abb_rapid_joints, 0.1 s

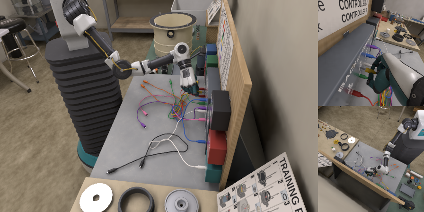R joints 25 27 77 -19 -95 115, 480 -563 923, 37 -21 -91, -50 -87 0, 1, tips 17 37 105, 18 60 107, 7 45 62, -10 43 56, -22 42 51. Torso joints 379. Base. Camera 49 -1338 1583, 22 74 -64, 95 -32 -5
MoveAbsJ [25.3,27.2,76.8,-18.7,-94.8,115.2], vmax, fine, tool0;
g_MoveTo 0.8;
Set_thumb [16.9,37.1,105.2];
Set_index [18.1,60.3,107.2];
Set_middle [6.5,45.5,62.4];
Set_ring [-10.1,43.2,55.5];
Set_little [-22.3,41.9,51.0];
Set_torso [379.4];
Set_base [0.0,0.0,0.0];

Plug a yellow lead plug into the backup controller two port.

MoveAbsJ [27.1,26.7,74.3,-19.3,-93.7,114.8], vmax, fine, tool0;
g_MoveTo 0.0;
Set_thumb [17.9,46.1,101.2];
Set_index [20.1,51.3,103.2];
Set_middle [6.6,45.2,61.8];
Set_ring [-10.2,43.4,55.1];
Set_little [-21.9,41.9,51.2];
Set_base [0.0,-0.1,0.0];
